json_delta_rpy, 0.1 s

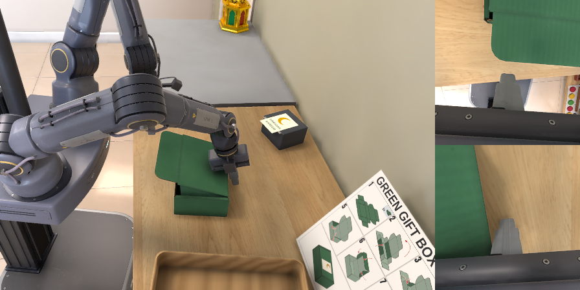R 585 -13 36, 29 2 -96, 95 6 29, 0. L 322 47 149, 10 -5 -99, 7 -100 6, 0. Base. Camera 507 -795 842, 1 76 -65, 99 6 9

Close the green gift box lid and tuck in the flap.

{"right": {"position": {"x": 1.4, "y": 0.2, "z": -3.3}}, "left": {"position": {"x": 5.3, "y": -18.3, "z": -3.9}, "rotation": {"roll": -2.1, "pitch": 1.1, "yaw": -0.1}}}
